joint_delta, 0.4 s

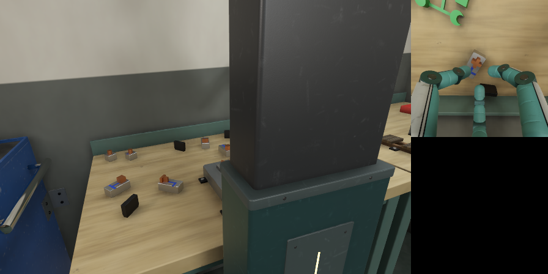R joints 26 24 73 -40 -95 -95, 442 -254 85, 0 0 -100, 43 90 0, 33, tips 0 -25 152, 21 12 153, -21 12 152. Torso joints 842. Base. Camera -382 226 366, 90 -25 -36, -28 -96 -5

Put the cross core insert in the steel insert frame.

R503501465501525523500t500500500i500500500m500500500 B500500500
